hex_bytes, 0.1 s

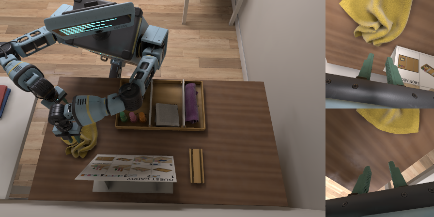R -521 1004 440, 0 100 1, -55 1 -84, 40. L -424 998 254, 1 96 -27, 100 0 4, 28. Base. Camera 1157, 1 92 39, 100 -1 0

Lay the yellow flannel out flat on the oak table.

800800800800800800A32800800800800800800BF484C7767E1
